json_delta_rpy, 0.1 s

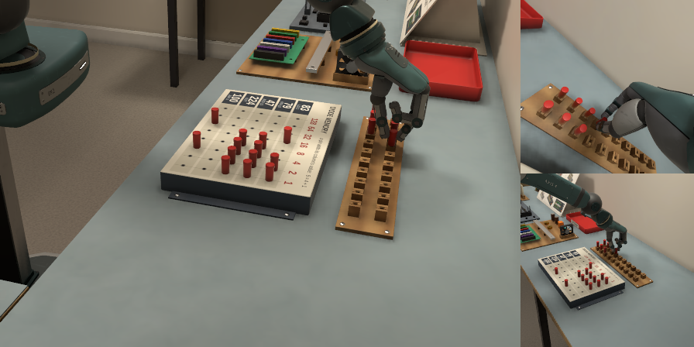R 724 -92 45, 0 0 -100, 99 -16 0, 0, tips 15 36 125, 16 59 126, 6 44 74. Camera 631 -936 447, -11 86 -51, 99 15 4

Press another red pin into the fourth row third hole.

{"arm": {"thumb": {"thumb_x": 0.0, "thumb_y": 5.2, "thumb_z": -2.2}, "index": {"index_x": 0.0, "index_y": -5.2, "index_z": -1.9}, "middle": {"middle_x": 0.0, "middle_y": 0.0, "middle_z": -1.0}}}
